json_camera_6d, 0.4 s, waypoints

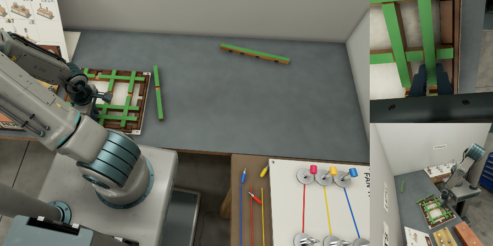R -321 -26 1004, 1 46 89, -8 89 -46, 14. Base. Camera 1762, -2 -46 -89
{"arm": {"position": [-0.321, -0.026, 1.004], "rotation": [0.997, 0.068, -0.049, -0.083, 0.885, -0.458], "gripper": 0.014}, "base": [0.000, 0.000, 0.000]}

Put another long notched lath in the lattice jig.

{"arm": {"position": [-0.320, -0.025, 1.005], "rotation": [0.997, 0.057, -0.048, -0.073, 0.889, -0.453], "gripper": 0.031}, "base": [0.000, 0.000, 0.000]}
